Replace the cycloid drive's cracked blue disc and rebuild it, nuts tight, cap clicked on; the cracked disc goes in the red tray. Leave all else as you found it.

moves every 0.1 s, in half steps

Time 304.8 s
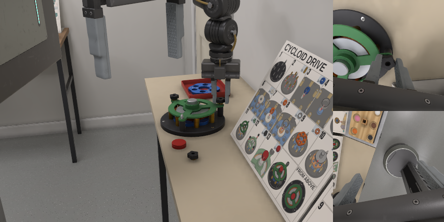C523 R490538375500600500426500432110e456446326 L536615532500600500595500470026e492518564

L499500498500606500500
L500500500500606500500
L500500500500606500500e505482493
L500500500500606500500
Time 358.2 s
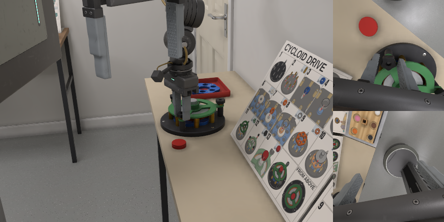C523 R490538375500600500426500432110e456445326 L505615509500600500445500583036e496514560

L500500500499398498500e498502504
L499500498500388500500
L499500498498384501500
L499500498498386501500e498502501
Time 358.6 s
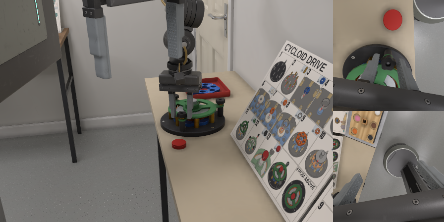C523 R490538375500600500426500432110e456445326 L505615509500600500401500517036e495515560

L500500500500386500500
L502498499500384500500
L500500500500386500500
L500500500500384500500
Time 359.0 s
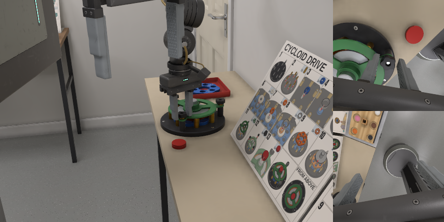C523 R490538375500600500426500432110e456445326 L505615509500600500416500446036e495516561

L500500500500386500500e500502500
L500498500500384500500
L500498500500386500500
L500500500500384500500e500502500
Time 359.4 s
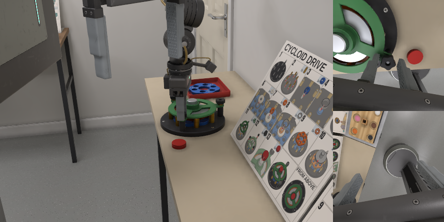C523 R490538375500600500426500432110e456446326 L505615509500600500493500400036e494517561

L500500500500384500500
L502500499500384500500
L500500500501386502500
L500500500500384500500e500502500
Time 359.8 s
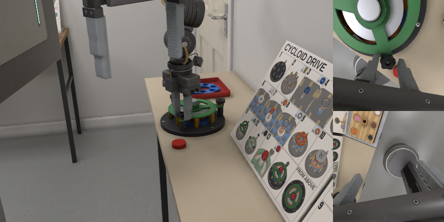C523 R490538375500600500426500432110e456446326 L506615509500600500570500429036e494518561

L500500500500386500500
L501500502500386500500
L501500502500384500500
L498500501500384500500e500500500
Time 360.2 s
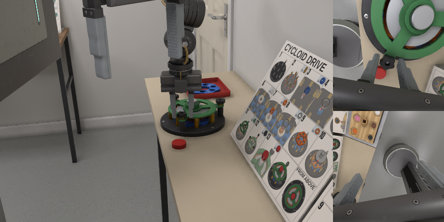C523 R490538375500600500426500432110e456445326 L506615509500600500600500494036e494519562

L497500500498386501500
L500500500500386500500
L500500500500410500500
L500500500500456500500
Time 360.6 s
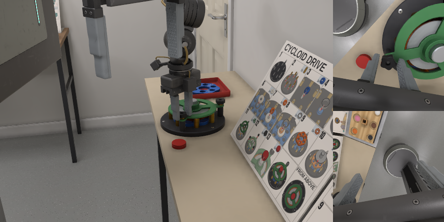C523 R490538375500600500426500432110e456445326 L506615509500600500573500569036e494519562

hold
hold
L500500500500502500464
hold
